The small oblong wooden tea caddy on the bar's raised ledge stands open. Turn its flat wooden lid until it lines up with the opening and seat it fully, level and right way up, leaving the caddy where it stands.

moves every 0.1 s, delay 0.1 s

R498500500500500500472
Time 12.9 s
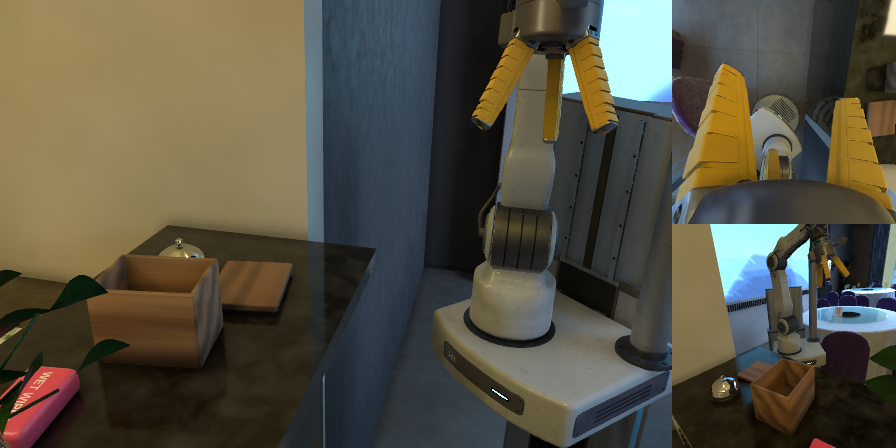C523 R556542407490594468401488495101e578515483

R493501503501499501500
R485501507502499502500
R472503512505497504500
R458504518507495505500
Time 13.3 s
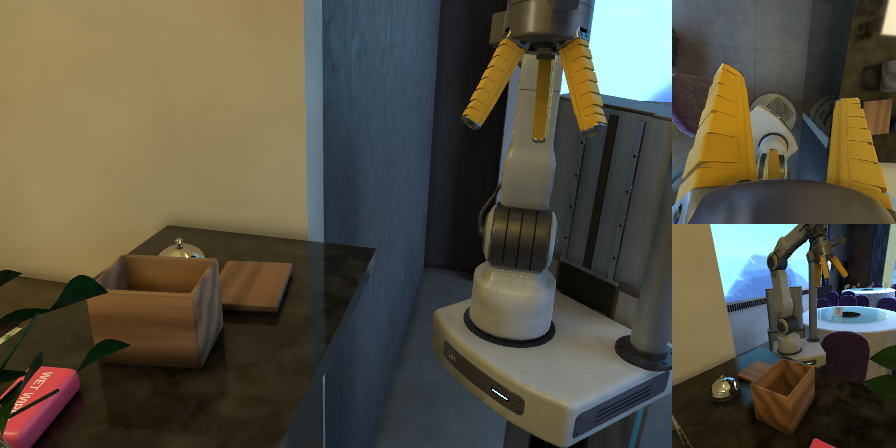C523 R552542409489595470401486493099e578515483

R449506522509494505500
R445508524509494504500
R444510525509493503500
R444511526509491502500
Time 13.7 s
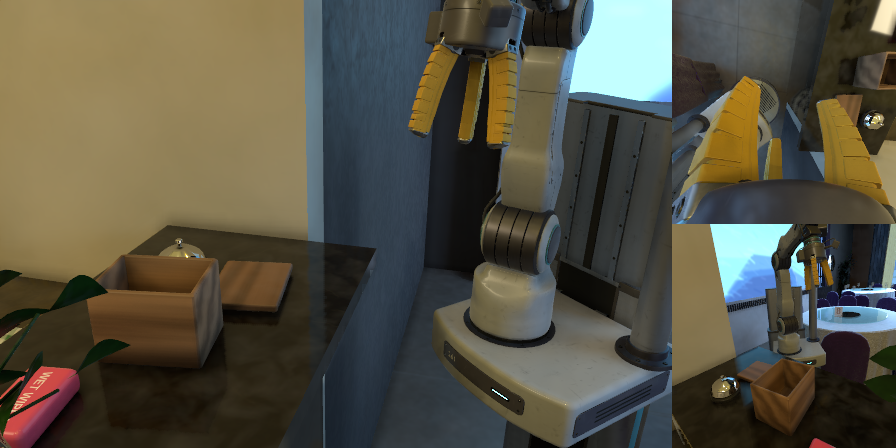C523 R532545417485597481403481482073e578515477

R445512527508490501500
R446514527508489500500
R446515527507487499500
R447516526506486499500
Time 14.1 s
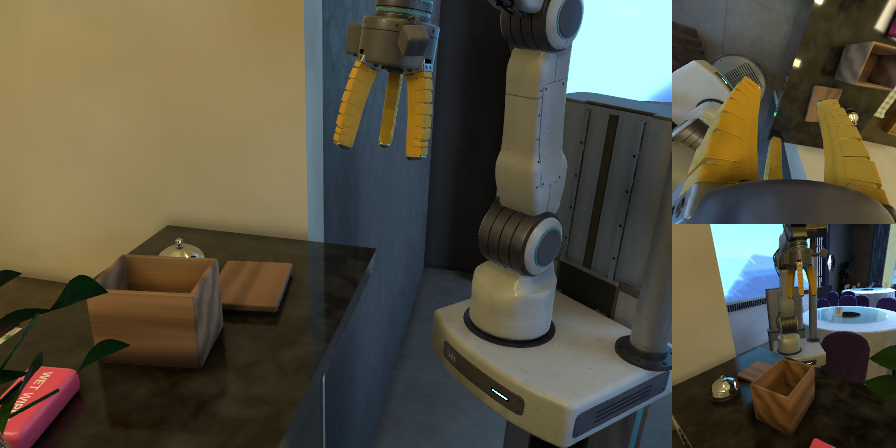C523 R511551426487599491408484465073e571515468

R449518526506485498500
R450519525505484497500
R451520524504483497500
R453520523503483497500
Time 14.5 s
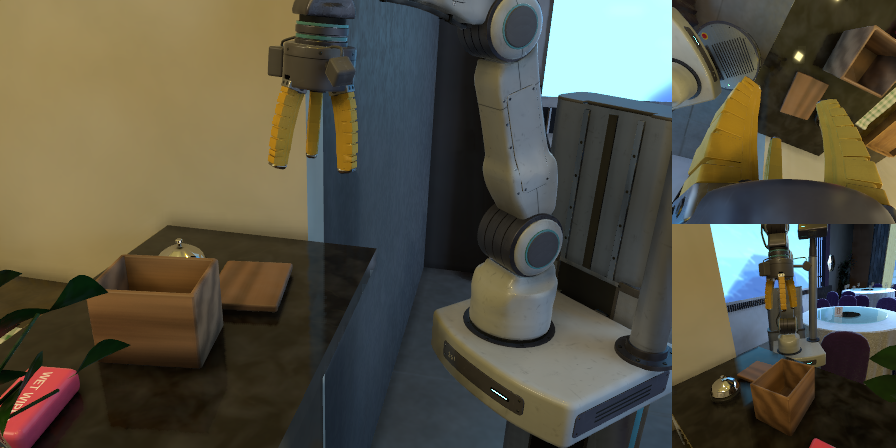C523 R490559436492600497418492443073e555517463

R455521522503482497500
R457521520502482496500
R465518516501485497500
R475514511501489498500
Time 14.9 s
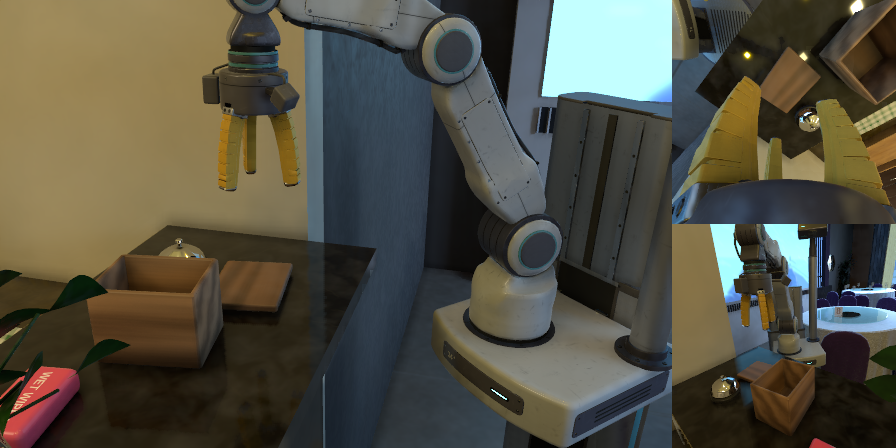C523 R471567444499600500436499423073e535525461

R486507507500494499500
hold
hold
R501500500
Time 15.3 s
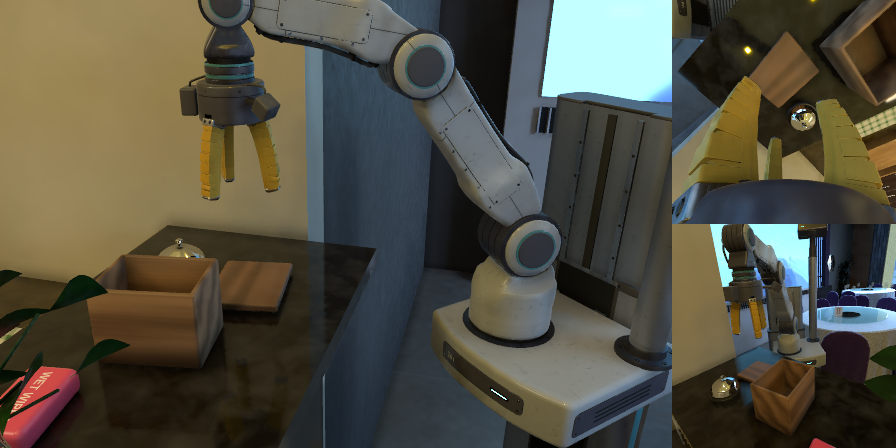C523 R466570447500600500442500419073e527530461

hold
R499501500
R499505500e500505500
R500511500e500512500
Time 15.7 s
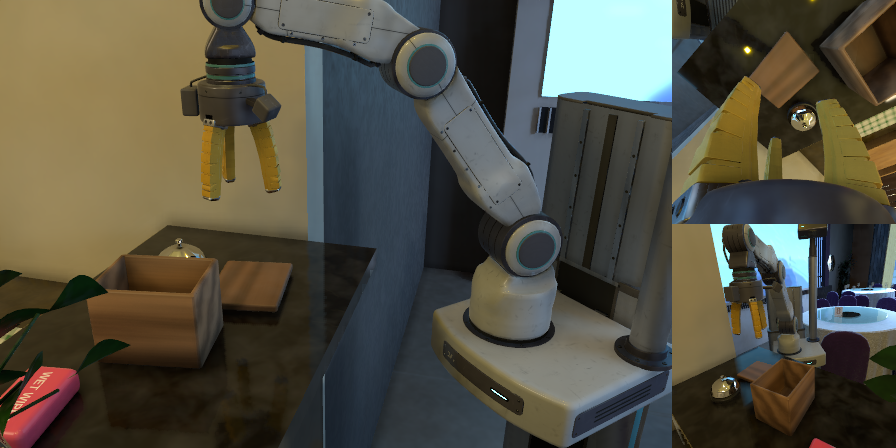C523 R466571447500600500442500419073e527529461

R500518500e500518500
R500523500e501519500
R500525501e502519501
R500523501e502519501
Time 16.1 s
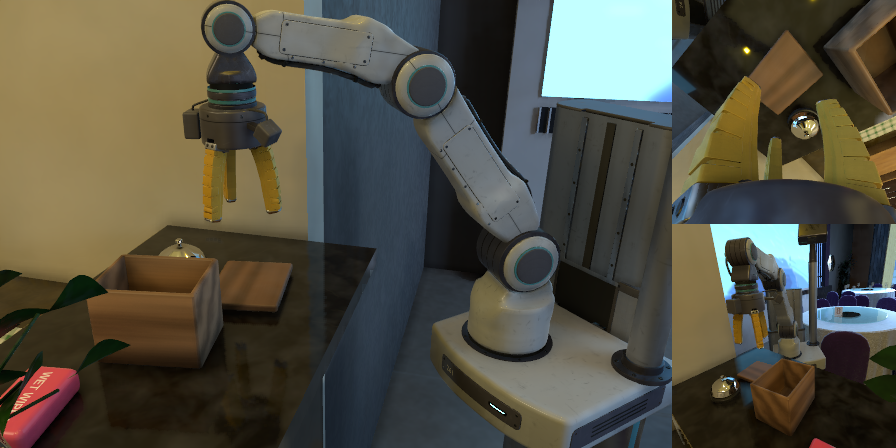C523 R466579447500600500442500419073e528536461

R500521501e500520500
R500520500e500521500
R500520500e500521500
R499520500e500521500
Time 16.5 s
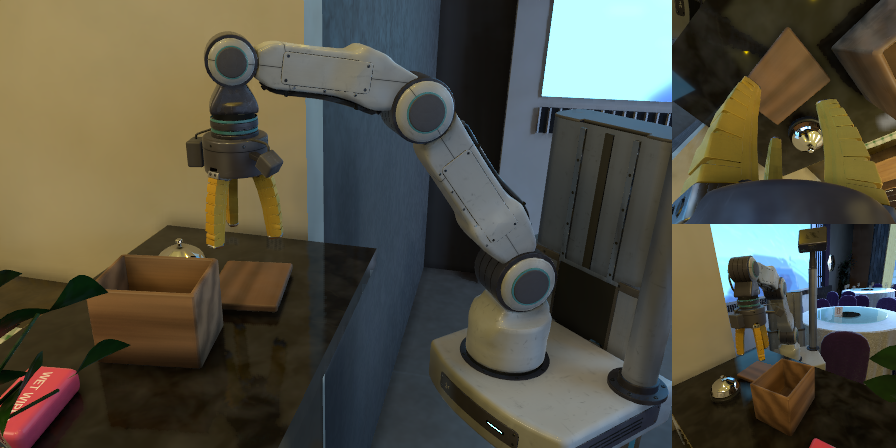C523 R466589447500600500442500419073e528545461

R499520500e500520500
R500520500e500519500
R500517501e500520500
R500511501e498521500
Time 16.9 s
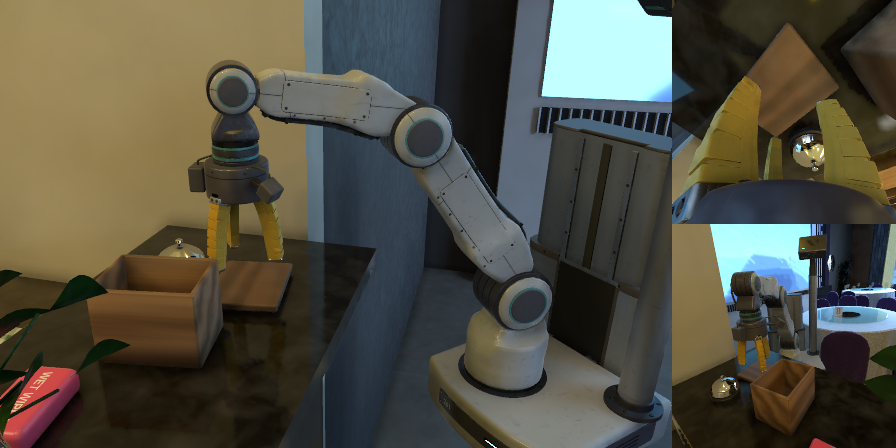C523 R466598447500600500442500419073e528554461

hold
R500501500
hold
hold
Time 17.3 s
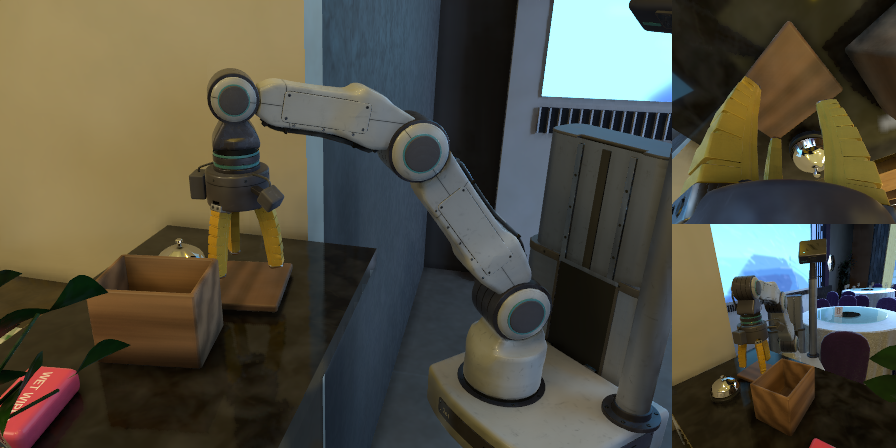C523 R466600447500600500442500419073e527559461

hold
R500506499500499500500
R500512498
R500514499
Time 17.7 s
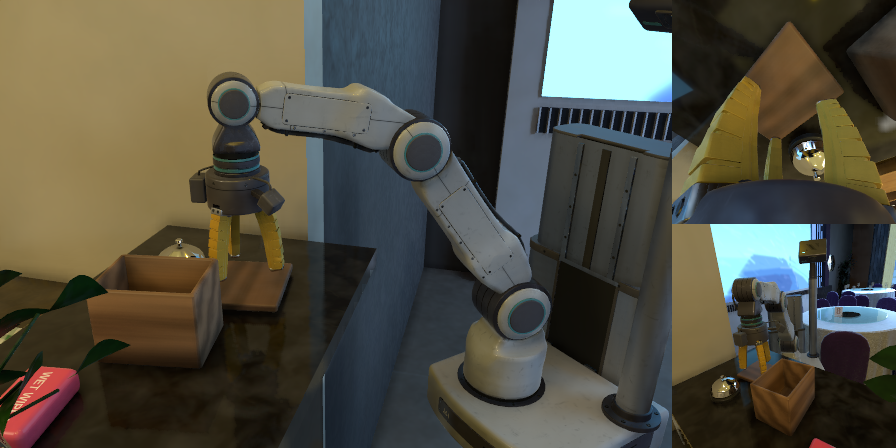C523 R466601446500600500442500418073e528558461

R500512499
R502508498500503500500
R505504495500508500500
R508504492500513500500
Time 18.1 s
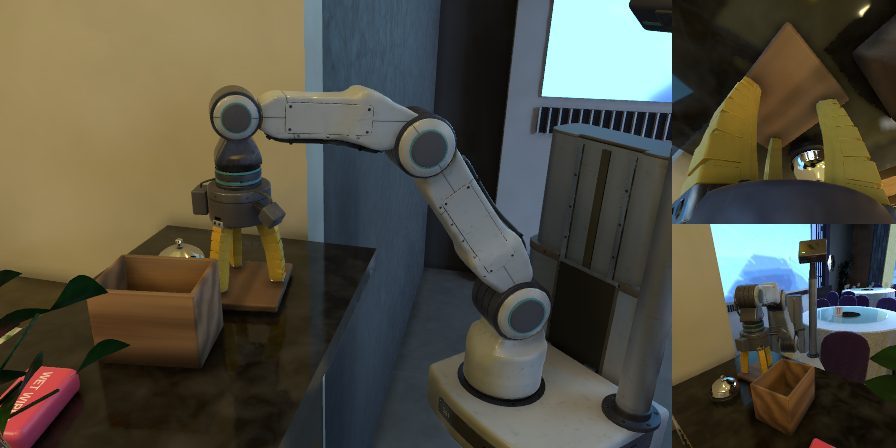C523 R466605446500600500440500420073e529557461

R510504489500517500500
R511503488500518500500
R511503488500518500500
R511504488500519499500
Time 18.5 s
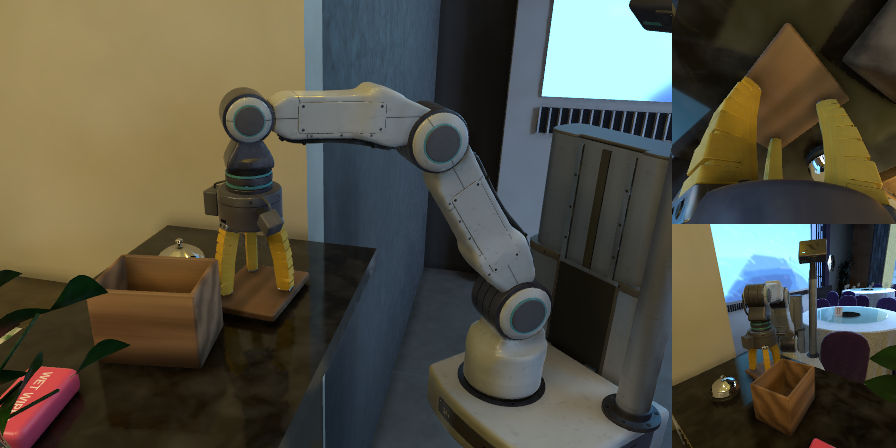C523 R471605441499600500422499437073e533555460

R511504489500519499500
R511503489500518500500
R512503488500518500500
R512503488500519500500
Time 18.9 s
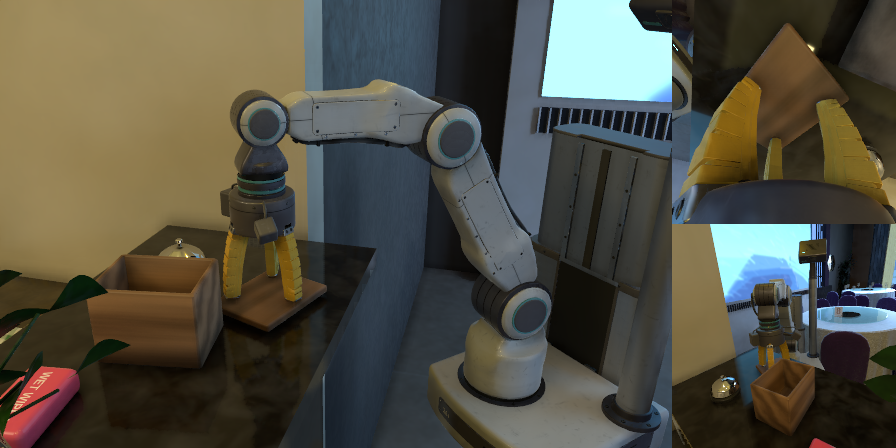C523 R476605437499600500408499461073e537553459

R512504488500519499500
R512504488500519499500
R512503488500519500500
R512503488500518500500
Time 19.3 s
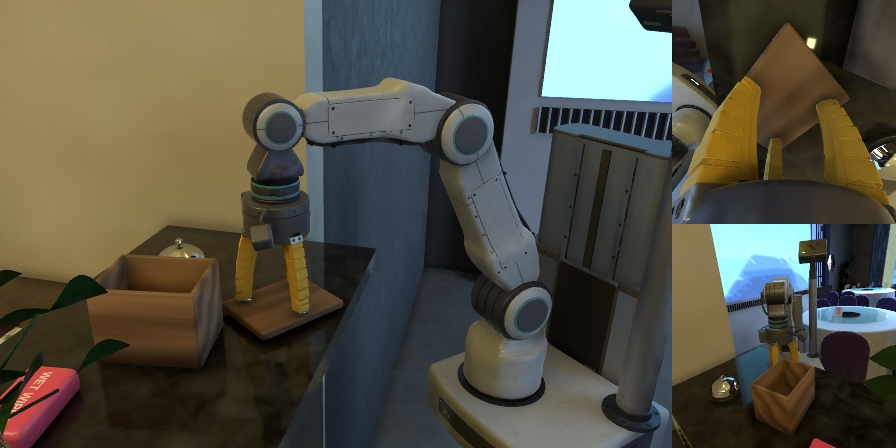C523 R481605432500600500401500488073e541552458

R512503488500518500500
R512503488500519500500
R512504487500519500500
R512504487500519500500
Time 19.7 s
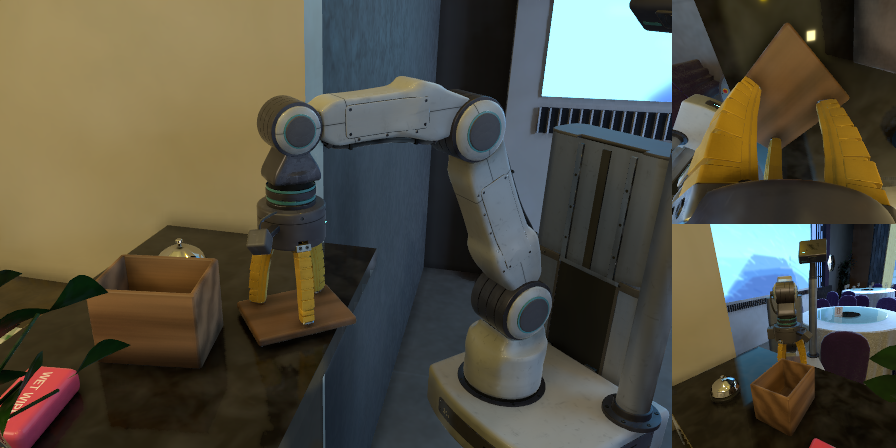C523 R486605427499600500401500516073e545550457

R512503487500519499500
R512503487500518500500
R511504488500518500500
R510504490500515500500
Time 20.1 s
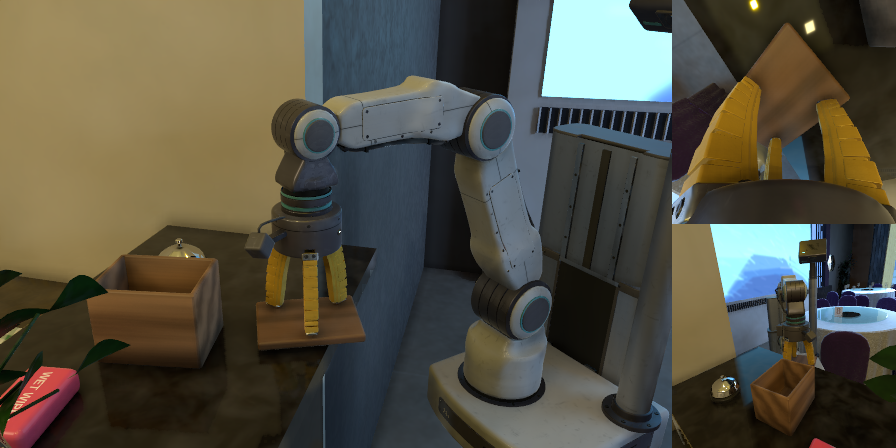C523 R491605422500600500409500542073e548550456

R507503492500512500500
R504503495
R501503498500502500500
R500504499
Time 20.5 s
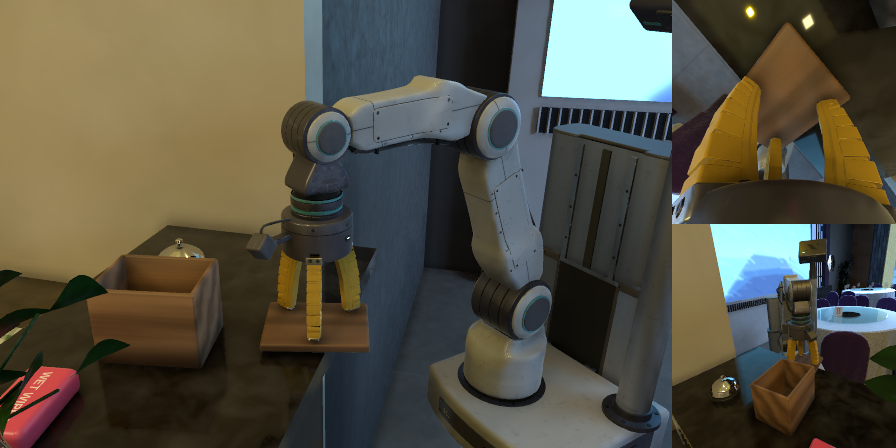C523 R494605419500600500416500554073e550549455

hold
R500503499500500500503
R500500499
R501496500
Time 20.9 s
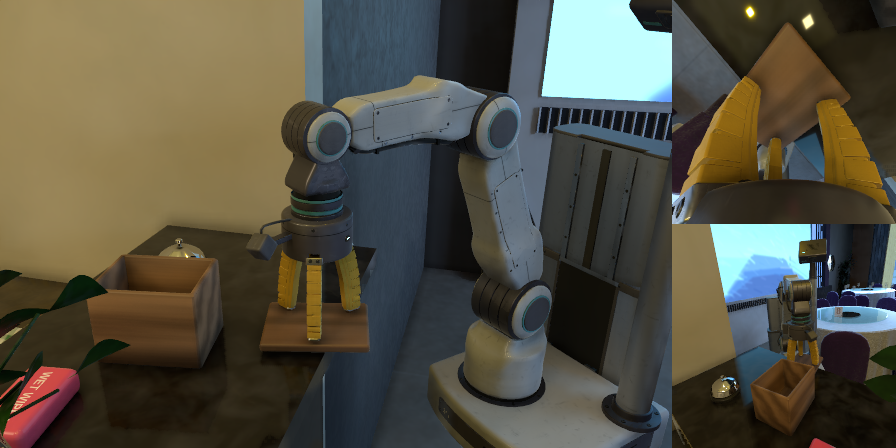C523 R494605419500600500416500554073e550549455

R503491502497500504500
R506488504495499508500
R510490507493498511500
R511493507491497514500
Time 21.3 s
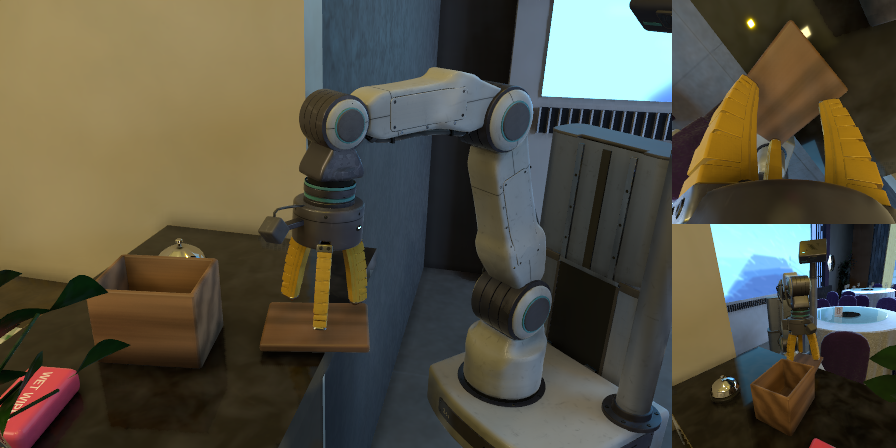C523 R496601420492600495415496553077e554547458

R512493508491497515500
R513493508491498514500
R512494508491498515500
R512495508491497515500
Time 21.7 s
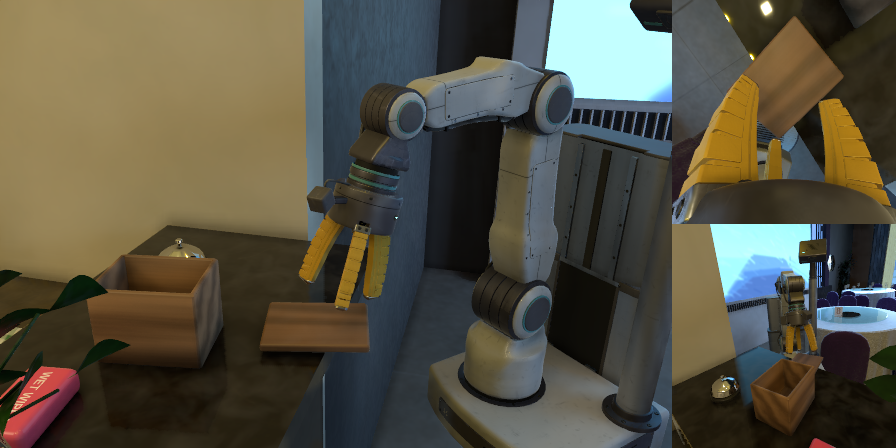C523 R502599423470594481416484551077e573544470

R512499508492497515500
R512502507492498514500
R512502507492498514500
R511500507492498514500
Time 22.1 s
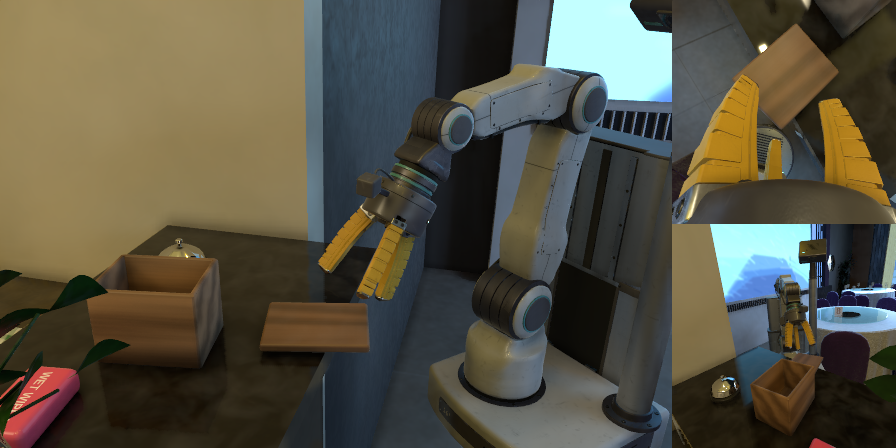C523 R508598426451581468419472551077e590546482

R508499505494499511500
R505499503496499507500
hold
hold
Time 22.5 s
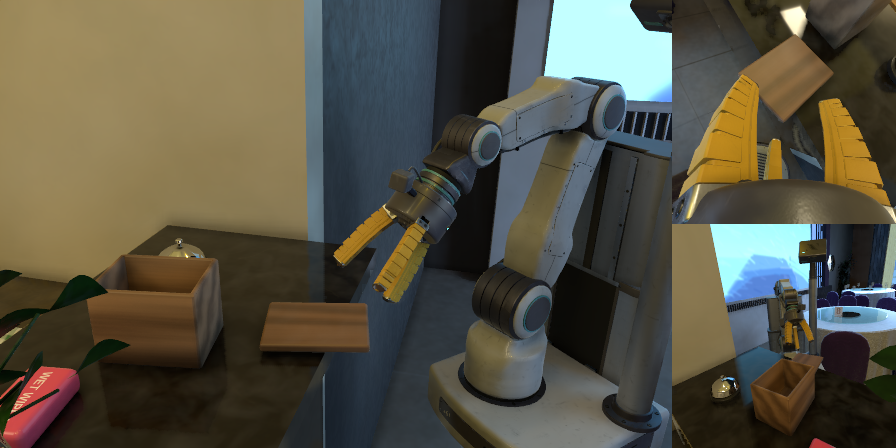C523 R511598428441570460422464552077e601551489

R498500500500500500500
R499500501
hold
hold
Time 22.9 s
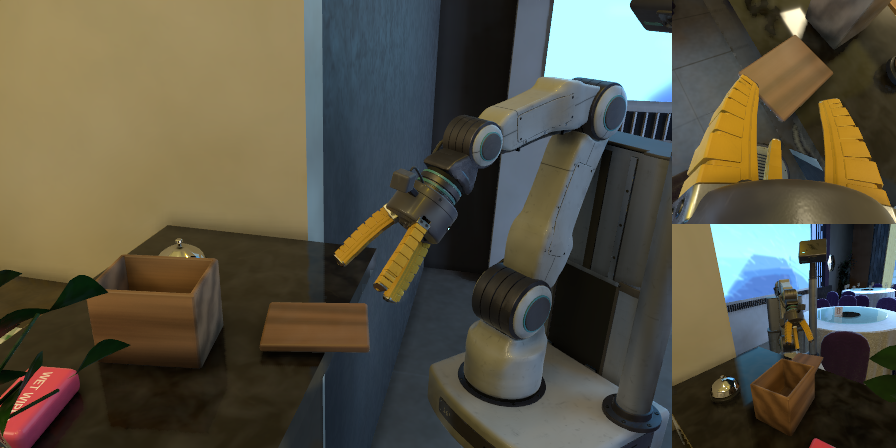C523 R511598428441570460423464552077e602551490

hold
R498501500
R497501500
hold
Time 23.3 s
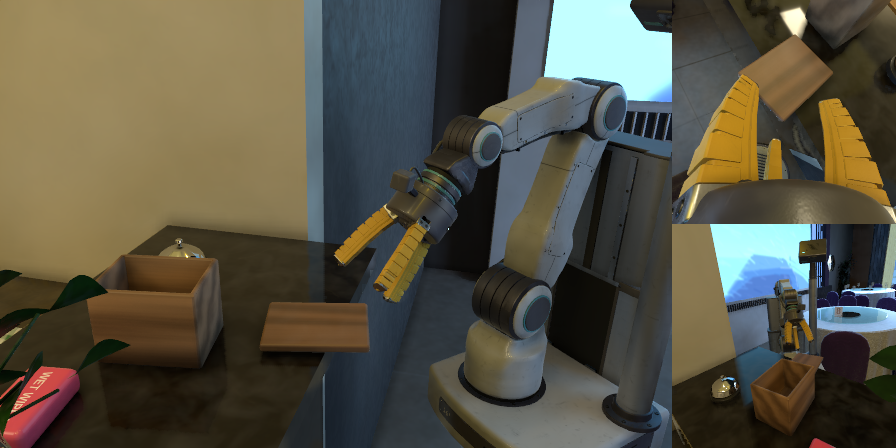C523 R511598428441570460423464552077e602551490

hold
hold
R494505497499500502495
R489511493497500504500
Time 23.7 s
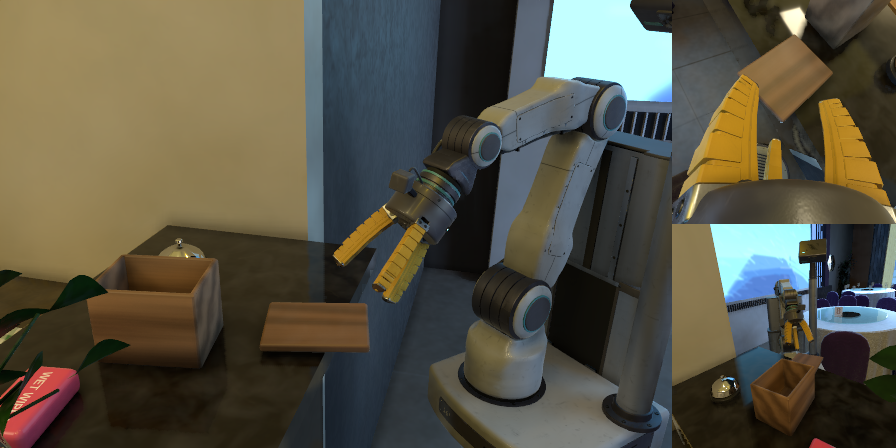C523 R511598428440569460423464552077e602551490

R485517491496500506500
R484519490495500507500
R486517491496500506500
R489513493497500505500
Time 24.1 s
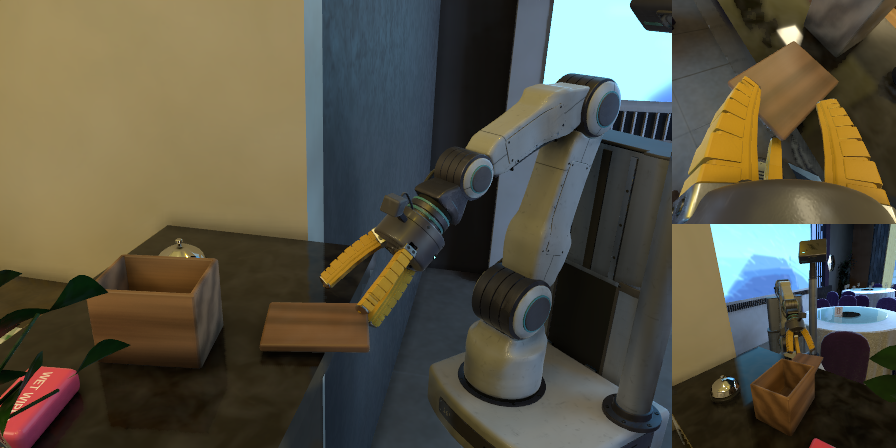C523 R505605424435562456426460554073e598549487

R493507497498500503500
R497503499
hold
R499500500500500500460
